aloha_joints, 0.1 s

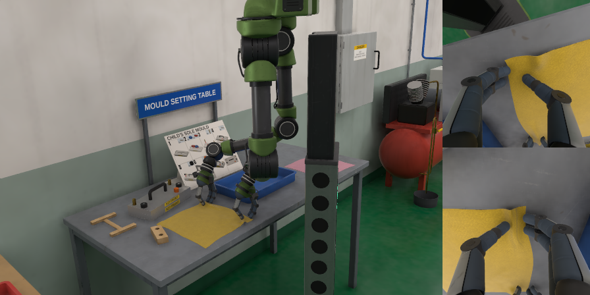R joints -14 -10 88 37 -55 116, 406 -85 17, 1 1 -100, -46 -89 -1, 21, tips 0 -19 145, 12 19 146, -12 19 146. L joints -76 -17 94 -35 -98 -60, 195 22 17, 1 1 -100, 74 67 1, 22, tips 0 19 145, 12 -18 147, -12 -24 146. Torso joints 830. Base. Camera -187 1606 833, 27 -91 -30, -96 -27 -5
[-1.334, -0.289, 1.636, -0.616, -1.706, -1.043, 0.18, 0.000, 0.019, 0.145, 0.012, -0.018, 0.147, -0.012, -0.024, 0.146, -0.240, -0.173, 1.538, 0.642, -0.954, 2.023, 0.17, 0.000, -0.019, 0.145, 0.012, 0.019, 0.146, -0.012, 0.019, 0.146, 0.830, 0.000, 0.000, 0.000]

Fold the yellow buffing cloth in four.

[-1.318, -0.293, 1.638, -0.624, -1.700, -1.055, 0.11, 0.000, 0.015, 0.145, 0.012, -0.013, 0.147, -0.012, -0.020, 0.147, -0.252, -0.164, 1.529, 0.636, -0.946, 2.035, 0.11, 0.000, -0.015, 0.145, 0.012, 0.015, 0.146, -0.012, 0.015, 0.146, 0.830, 0.000, 0.000, 0.000]
